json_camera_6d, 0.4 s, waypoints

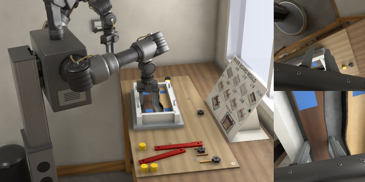R 59 58 2021, 3 89 46, 100 -6 4, 52. L -147 -211 2121, 4 89 45, 56 -39 73, 29. Base. Camera 1904, -4 -89 -45
{"right": {"position": [0.059, 0.058, 2.021], "rotation": [-0.060, -0.453, 0.889, 0.998, -0.057, 0.038], "gripper": 0.052}, "left": {"position": [-0.147, -0.211, 2.121], "rotation": [-0.829, -0.224, 0.512, 0.558, -0.393, 0.731], "gripper": 0.029}, "base": [0.000, 0.000, 0.000]}

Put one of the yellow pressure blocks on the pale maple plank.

{"right": {"position": [0.072, 0.038, 2.008], "rotation": [-0.060, -0.454, 0.889, 0.998, -0.059, 0.037], "gripper": 0.052}, "left": {"position": [-0.147, -0.211, 2.121], "rotation": [-0.829, -0.224, 0.512, 0.558, -0.393, 0.731], "gripper": 0.029}, "base": [0.000, 0.000, 0.000]}
